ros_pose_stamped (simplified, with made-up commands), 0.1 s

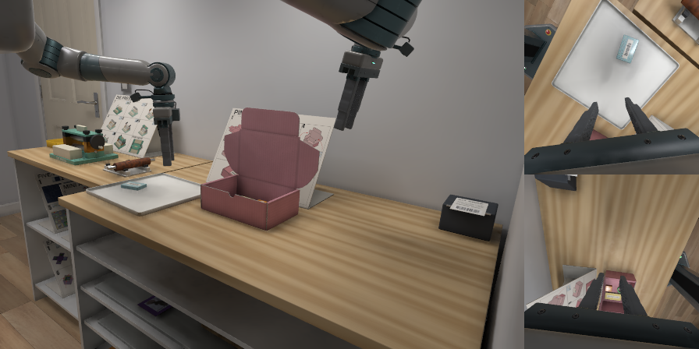R 740 -227 277, -2 21 -98, -99 -11 0, 37. L 570 285 118, 4 -4 -100, 64 77 0, 63. Base. Camera -37 -671 375, 71 65 -26, 68 -73 4
right_pose: {position: {x: 0.7402, y: -0.2273, z: 0.2767}, orientation: {x: -0.740, y: 0.664, z: 0.079, w: 0.069}}
right_gripper: {position: 0.0370}
left_pose: {position: {x: 0.5700, y: 0.2851, z: 0.1182}, orientation: {x: 0.342, y: 0.939, z: -0.010, w: 0.027}}
left_gripper: {position: 0.0629}
base: {forward: 0.0000, left: 0.0000, turn_left: 0.000}

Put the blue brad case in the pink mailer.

right_pose: {position: {x: 0.7401, y: -0.2270, z: 0.2770}, orientation: {x: -0.740, y: 0.665, z: 0.078, w: 0.069}}
left_pose: {position: {x: 0.5446, y: 0.3444, z: 0.1029}, orientation: {x: 0.438, y: 0.899, z: -0.013, w: 0.025}}
left_gripper: {position: 0.0659}
